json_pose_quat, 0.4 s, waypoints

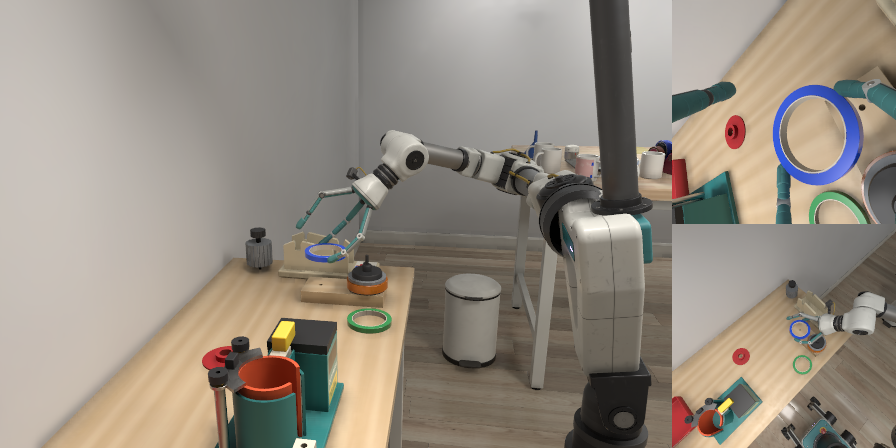R 609 -258 157, 67 32 -67, -60 -28 -75, 109, tips 0 -59 200, 53 30 200, -53 30 200. Base. Camera 285 955 596, 22 -93 -30, -98 -22 -2
{"arm": {"position": [0.609, -0.258, 0.157], "rotation": [0.345, -0.771, 0.489, -0.219], "gripper": 0.109, "thumb": [0.000, -0.059, 0.200], "index": [0.053, 0.030, 0.200], "middle": [-0.053, 0.030, 0.200]}, "base": [0.000, 0.000, 0.000]}

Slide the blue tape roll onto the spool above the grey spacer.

{"arm": {"position": [0.524, -0.294, 0.164], "rotation": [0.346, -0.773, 0.485, -0.217], "gripper": 0.093, "index": [0.040, 0.027, 0.199], "middle": [-0.040, 0.026, 0.199]}}
